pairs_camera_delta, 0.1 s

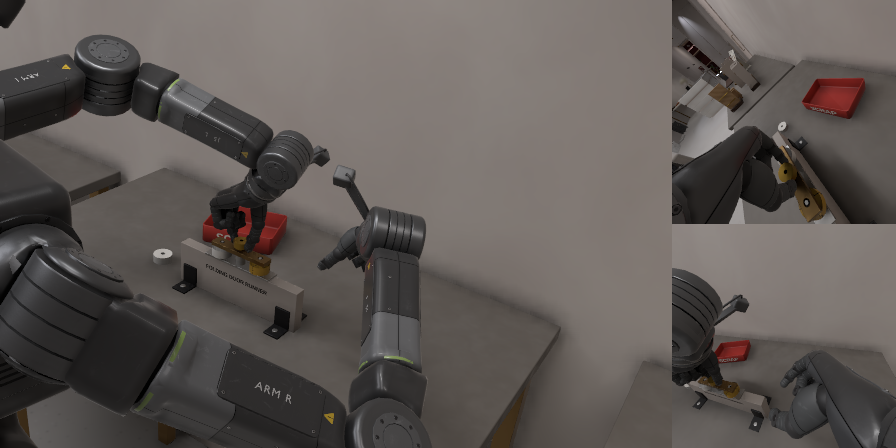R -3 51 1170, -63 43 64, 54 -35 77, 20, tips 15 23 124, 15 71 126, 6 44 74, -10 40 66, -21 39 60. L -163 28 1307, -10 87 48, 74 38 -55, 10, tips 14 -29 124, 15 -65 125, 7 -44 65, -10 -41 58, -21 -40 53. Base. Camera 787, 10 -88 -47

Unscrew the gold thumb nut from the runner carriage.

R: position x=+0 y=+0 z=+0 grip=+1 thumb thumb_x=+0 thumb_y=+0 thumb_z=+0 index index_x=+0 index_y=+0 index_z=+0 middle middle_x=+0 middle_y=+0 middle_z=+0 ring ring_x=+0 ring_y=+0 ring_z=-1 little little_x=+0 little_y=-1 little_z=-1 | L: position x=+1 y=+0 z=-1 rotation rx=+2.7 ry=-24.1 rz=-12.9 grip=-10 thumb thumb_x=-1 thumb_y=+0 thumb_z=+0 index index_x=+0 index_y=+1 index_z=+0 middle middle_x=+0 middle_y=+0 middle_z=+2 ring ring_x=+0 ring_y=+1 ring_z=+1 little little_x=+0 little_y=+0 little_z=+1 | base forward=+0 left=+0 turn_left=+0.0
